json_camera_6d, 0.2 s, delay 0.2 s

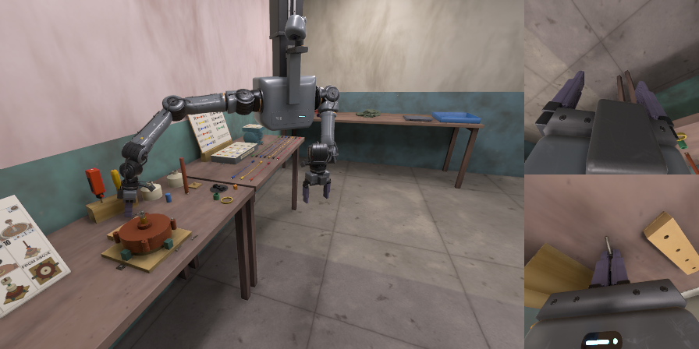R -598 175 1084, -20 94 26, 45 33 -83, 8. L 238 101 1073, 3 93 38, -93 16 -34, 94. Base. Camera 1374, -3 -92 -38
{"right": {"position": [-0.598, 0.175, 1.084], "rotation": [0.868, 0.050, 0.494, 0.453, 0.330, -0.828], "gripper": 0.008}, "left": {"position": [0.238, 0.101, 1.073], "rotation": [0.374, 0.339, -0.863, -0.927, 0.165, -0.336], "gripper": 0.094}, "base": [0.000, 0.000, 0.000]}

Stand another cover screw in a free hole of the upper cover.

{"right": {"position": [-0.582, 0.136, 1.039], "rotation": [0.868, 0.051, 0.493, 0.452, 0.329, -0.829], "gripper": 0.000}, "left": {"position": [0.238, 0.101, 1.073], "rotation": [0.374, 0.339, -0.863, -0.927, 0.164, -0.337], "gripper": 0.094}, "base": [0.000, 0.000, 0.000]}
